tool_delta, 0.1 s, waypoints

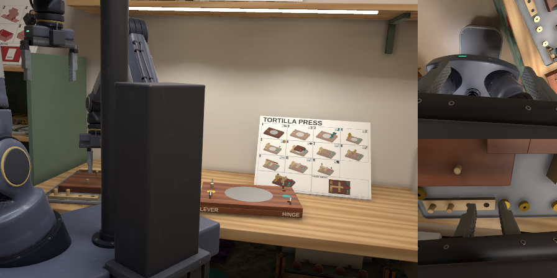R -361 345 1262, 2 98 -21, 100 -1 8, 32. L -404 32 1007, 0 100 0, 64 0 77, 110. Base. Camera 436, 1 17 98, 100 -4 0

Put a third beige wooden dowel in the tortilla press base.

R475430506503495508500 L500500500500500500500 B500500500
